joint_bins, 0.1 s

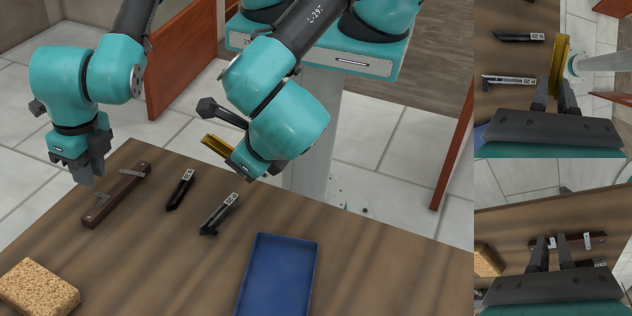R joints -7 73 37 -21 74 107, 850 -181 61, -1 0 -100, -100 5 1, 18. L joints -9 68 45 15 86 -89, 749 59 90, -37 -50 -78, -93 23 29, 19. Camera 1355 298 625, -72 -30 -63, -38 92 0

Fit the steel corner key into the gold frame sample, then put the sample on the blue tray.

129 131 126 128 127 127 50 128 128 128 128 128 128 0
